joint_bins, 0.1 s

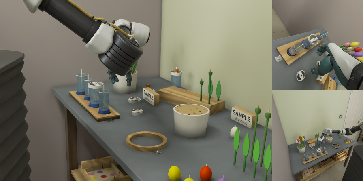R joints 0 53 104 72 -64 -49, 436 -405 125, 16 -13 -98, 61 80 -1, 57, tips 15 11 124, 24 85 125, 6 82 125, -10 40 66, -21 39 59. Torso joints 443. Base. Camera -1010 -578 523, 96 8 -29, 8 -100 1

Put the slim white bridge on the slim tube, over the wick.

140 122 103 135 113 105 154 128 128 128 128 128 128 128 128 128 128 128 128 128 128 128 128 128 128 128
